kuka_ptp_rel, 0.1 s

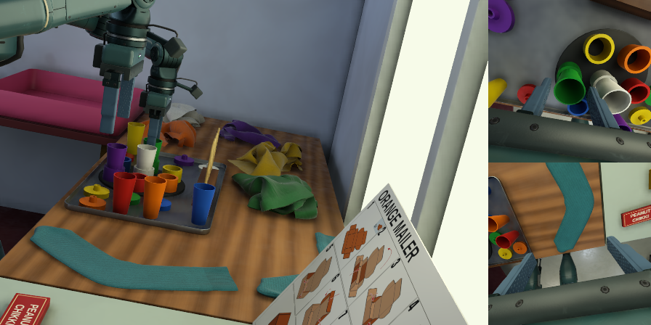R joints 95 55 -79 113 -81 102 -120, 407 -229 1033, 0 0 -100, 0 -100 0, 110. L joints 72 63 -82 113 79 -86 51, 407 277 871, 0 0 -100, 1 -100 0, 55. Torso joints 377. Base. Camera 610 -1282 1292, 2 96 -27, 98 3 18

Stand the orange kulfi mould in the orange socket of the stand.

L: PTP_REL {A1 2.33, A2 -0.22, A3 -0.33, A4 0.41, A5 1.63, A6 -1.27, A7 0.60}
L: GRIP(56.0)
